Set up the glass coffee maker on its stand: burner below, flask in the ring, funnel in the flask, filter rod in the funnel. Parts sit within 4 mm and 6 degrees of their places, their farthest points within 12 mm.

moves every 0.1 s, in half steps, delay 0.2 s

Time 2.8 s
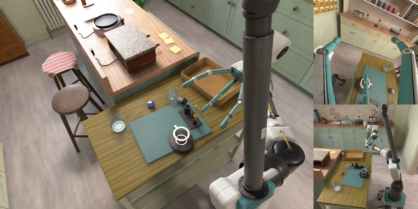C552 R523634350421540454456515589175t500404700i583548700m417548700e603682420

R499498497
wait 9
R499494495
R500486493e505496496
R502472489502500501500e506484490
R503458488e510472483
R503446488e510464478
R501436491e511454477
R500436496e510454476
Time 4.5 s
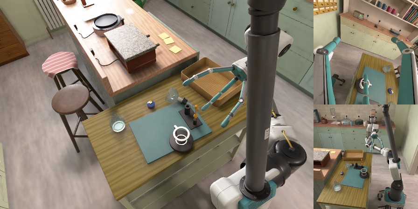C552 R524629349421540454456514589175t500404700i583548700m417548700e603676418

R499440497e511458477
R499446497502500501500e513462478
R498446496e515460479
R497448498e514462480
R498450496e512462479
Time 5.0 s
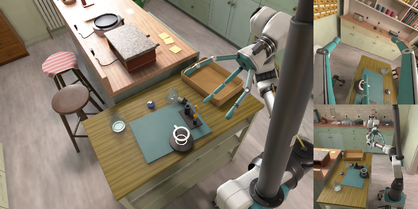C552 R524616348421540454456514589175t500404700i583548700m417548700e605666413

R498448499e512462479
R498446499e512458479
R498446499e514458480
R497448498e513458482
R497450498e512460484
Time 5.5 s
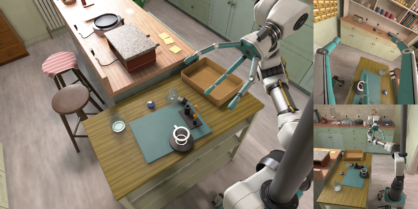C552 R524606349421540454456513589175t500404700i583548700m417548700e607656409

R498452499e511462485
R498458499e511466485
R498456499498500499500e511464485
R497452498e509462484
R497446498e509456484
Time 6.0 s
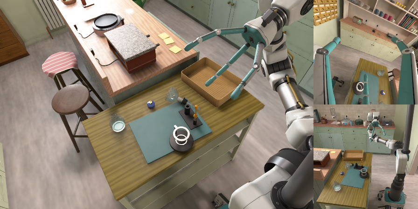C552 R524596349421540454456513589175t500404700i583548700m417548700e608647405

R496446500e511454485
R496448500e510454487
R497454501e512460488
R497462501e513468489
R498474499e511480493
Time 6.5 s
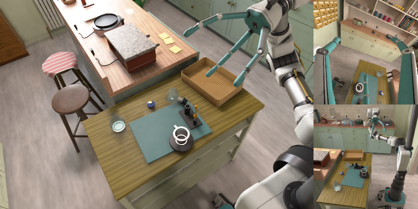C552 R523586349421540454456514588175t500404700i583548700m417548700e609637403

Re507494495
R498496499
hold
hold
hold
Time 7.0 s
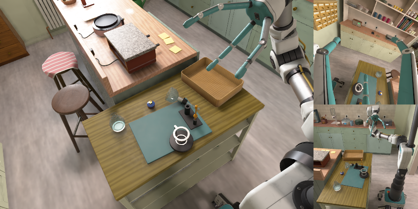C552 R523582350421540454456515588175t500404700i583548700m417548700e610635402

B500499501
B499497506
B497494514
B495490524
B493485533
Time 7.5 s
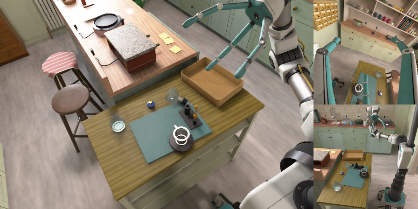C552 R523582349422540452454514588175t500404700i583548700m417548700e609635402

B492481541
B490478548
B489475555
R499498495 B488472562
B488470568
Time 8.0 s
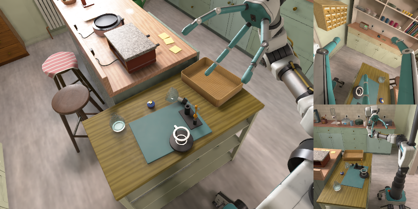C552 R523582343430540441441514580175t500404700i583548700m417548700e600635408

B487467574
B486465578
B485463581
B484462584
R500498496501500498500 B484461586
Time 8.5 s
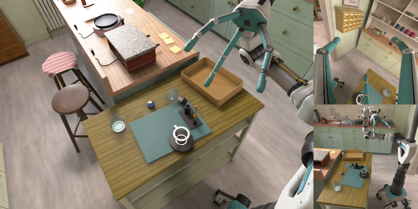C552 R525582332448540424422514561175t500404700i583548700m417548700e582635415

B484461587
B485461586
B485462585
B485463582
B485464579
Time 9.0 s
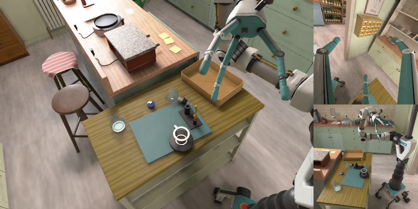C552 R531582320474540412407515534175t500404700i583548700m417548700e559634417

B486465576
B487468572
B488471566
B489474559
B490476552
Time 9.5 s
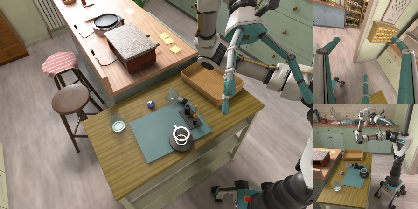C552 R539582312498540409401515508175t500404700i583548700m417548700e540634412

B491480544
B493484536
B494488528
B496491520
B498495511
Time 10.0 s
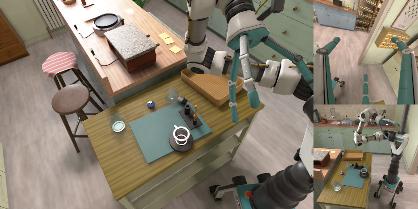C552 R544582308512540409401515493175t500404700i583548700m417548700e530634407

hold
hold
hold
hold
hold
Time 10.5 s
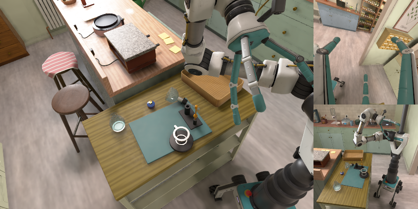C552 R545582307514540410401515491175t500404700i583548700m417548700e528634406

hold
hold
R496504495504504498500
R486514492508512493500
R470528487514520487500e513488529
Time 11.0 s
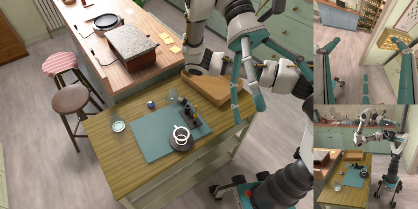C552 R544582307514541410401515492175t500404700i583548700m417548700e528634407

R455544486520530482500e519482539
R435560488525542477500e525478549
R419576497529552473500e531472558
R400590509532564468500e538470566
R386604529533574464500e547464574
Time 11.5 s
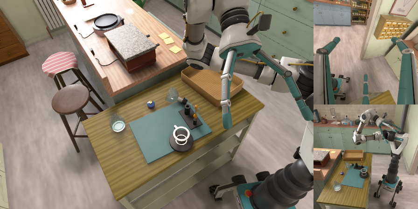C552 R533593305500553415405527517175t500404700i583548700m417548700e532630414

R374614554531584463500e557464582
R366624584528594463500e565468587
R364632615526600464500e573470589
R367638645523606465500
R379640672520610465500
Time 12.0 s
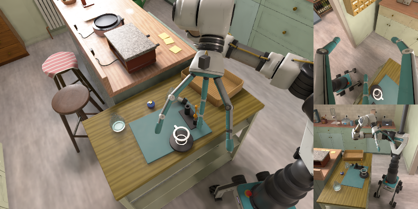C552 R504619319472573438444540573175t500404700i583548700m417548700e543622429

R395642696515610470500
R414640711512610472500
R439638721509608477500
R462632721507602481500
R486626712506596482500
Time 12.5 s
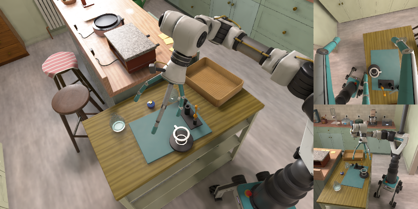C552 R480653368456588480529535589175t500404700i583548700m417548700e558626445

R504618697504588486500
R519608675503578488500
R526596650502568492500
R531582622502556492500
R528564595503544495500
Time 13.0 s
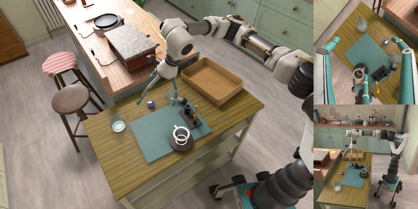C552 R480676406461592505575529560175t500404700i583548700m417548700e576633456

R524546567502532497500
R516528540501518498500
R511512518e517480507
hold
R503496499500502500500
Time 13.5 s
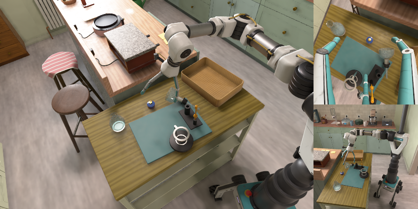C552 R485686421465593514587527542175t500404700i583548700m417548700e583633459

R504498498
hold
hold
R501500498500502500500t500506500i495497500m505497500
R498506499498506499500t500512500i490494500m510494500
R491518504496514495500t500512500i490494500m510494500
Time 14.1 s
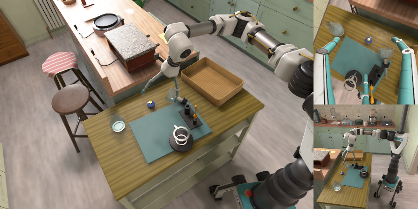C552 R485686421465593514587526541175t500404700i583548700m417548700e584631459

R483532509492522493500t500511500i491495500m509495500
R476544514490530490500t500511500i490495500m510495500
R473554519488538488500t500511500i490495500m510495500
R469558521486542487500t500511500i491495500m509495500
R468564523486544487500t500511500i491494500m509494500
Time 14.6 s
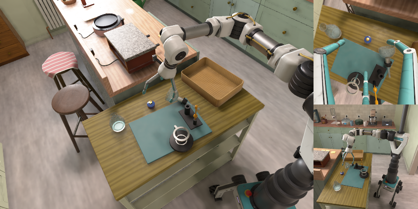C552 R482692423472595514593524527141t500424700i567539700m433539700e578633457

R466564522486544487500t500511500i491494500m509494500
R468564523486544487500t500511500i490494500m510494500
R468562523486544487500t500511500i490494500m510494500
R468564523486544487500t500511500i490494500m510494500
R468562523486544487500t500512500i490494500m510494500
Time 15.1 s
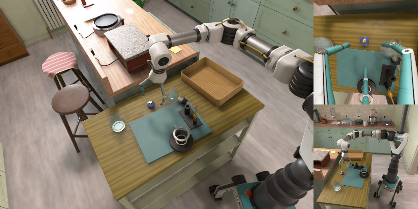C552 R476706428486598510599515494106t500441700i552530700m448530700e569637452

R471560522486542487500t500512497i490494500m510494500
R475552520488538488500t500512487i490494491m510494491
R478544517491532492500t500511479i489494481m511494481
R484532512492524493500t500505487i495497487m505497487
R491522508495516497500t500502491i497499487m503499487
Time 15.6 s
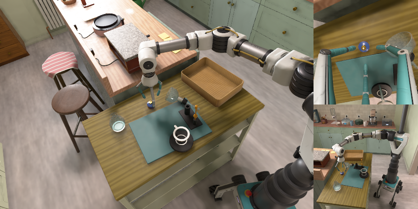C552 R469721433498600502592503462062t500463687i532518691m468518691e559642445

Rt500505498i495497499m505497499
R500502500500504500500t500501497i499500495m501500495
hold
hold
Rt500499500
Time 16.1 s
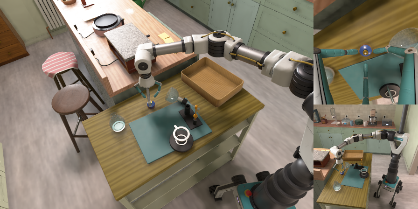C552 R468724434500600500589500455052t500468678i528516680m472516680e557643443

hold
hold
hold
R504494498
R505492496
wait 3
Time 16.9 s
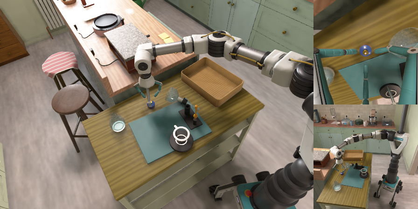C552 R468724434500600500589500455056t500466678i530517678m470517678e557643444

R501506498
R501516498
R501534498
R503546499
R503550499
R503546499
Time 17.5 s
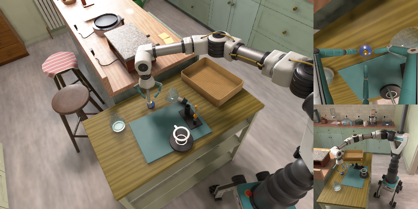C552 R468727434500600500589500455056t500466678i530517678m470517678e557645443

R502542497
R504538498
R504530498
R504518498t500503493i498498493m502498493
R502508497t500505489i496497489m504497489
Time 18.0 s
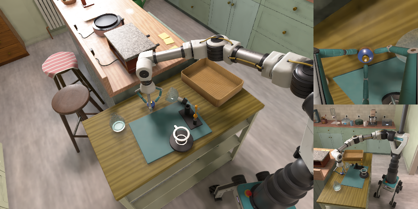C552 R468737434500600500589500455056t500466678i530517678m470517678e556649442

R501504498i496498491m504498491
Rt500504496i496498496m504498496
R503500499t500504499i497498499m503498499
Rt500501500i499500499m501500499
Rt500502498i496498498m504498498
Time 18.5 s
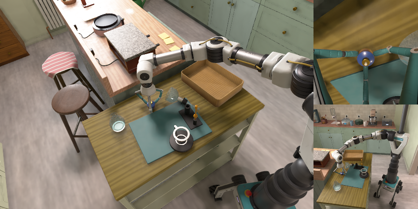C552 R468740434500600500589500455044t500472668i525514668m475514668e556649441

Rt500506497i492495496m508496496
Rt500509496i490493495m511494495
Rt500508497i490494496m510494496
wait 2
R502484497
R502468497
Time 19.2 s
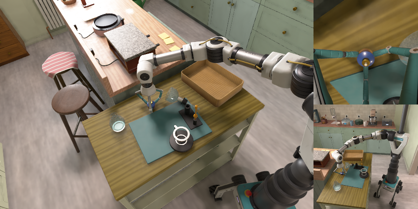C552 R468740434500600500589500455042t500473667i524514667m477514667e556649441

R503442495500506500500e500476504
R507420492500512500500
R517398480500524500500
R528388463500532500500
R547394439500540500500
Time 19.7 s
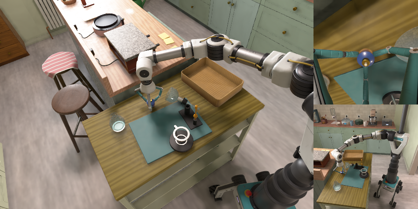C552 R468731433500600500587500451042t500473667i524514667m476514667e557644444

R562412421500540500500
R574438404500538500500
R582456395498536499500
R585470390499536497500
R586476388499534497500
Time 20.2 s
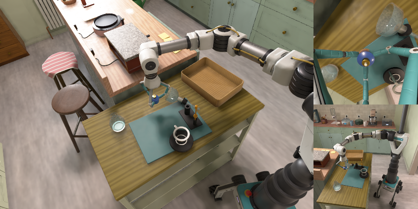C552 R479713419499600501571501430042t500473667i524514667m476514667e565639449

R586478388499534497500
R586478388498534499500e505494503
R586476388498534499500e498494499
R586476388498534499500e491494495
R586478388499532497500
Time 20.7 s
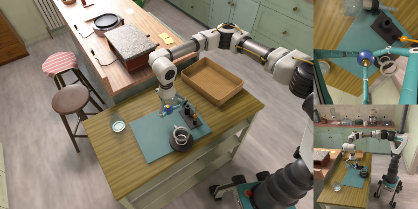C552 R497708396500600501551501414042t500473667i524514667m476514667e567638451

R585480390499534497500
R585486390499536497500
R584498391498538499500
R575528403498540499500
R563558419498542499500
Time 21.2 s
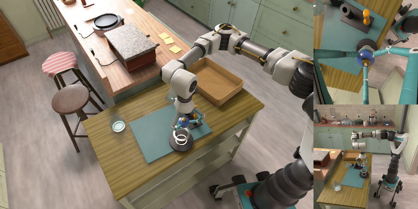C552 R514704373500600501529501404042t500473667i524514667m476514667e560638447

R545588443498542499500
R529604466498538499500e494538487
R515602483500530500500
R508588493500524500500
R504564498500516500500
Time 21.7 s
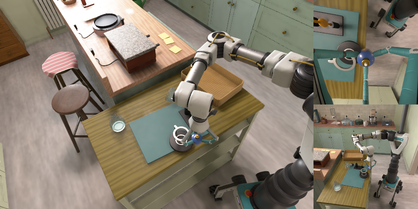C552 R525720360501600500500500400042t500473667i524514667m476514667e556646442

R503540499500510500500
R501520498
R503508499500502500500
hold
hold
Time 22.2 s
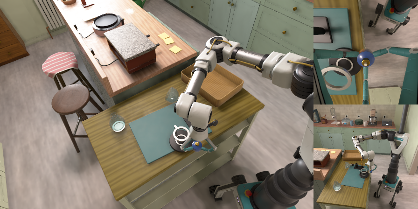C552 R525731359501600500490500400042t500473667i524514667m476514667e556649441

hold
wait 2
R494498503
R482498511
R468498523
R456498532
